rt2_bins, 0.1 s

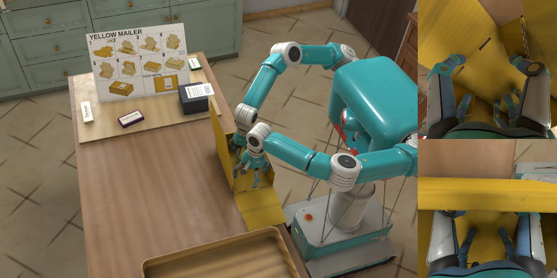R 558 -57 16, 1 0 -100, -71 71 -1, 65, tips 0 -39 123, 39 0 123, 0 39 123, -39 0 123. L 580 72 52, 8 -6 -99, 100 -1 8, 97, tips 0 55 123, 55 0 123, 0 -56 123, -56 0 123. Base. Camera 986 1001 1329, -18 -66 -73, -96 28 -2

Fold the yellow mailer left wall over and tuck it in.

0 128 128 128 128 128 128 95 128 128 128 128 128 128 128 128 128 128 128 128 128 126 128 128 128 128 51 128 129 128 128 128 128 128 128 128 128 128 128 128 128 128
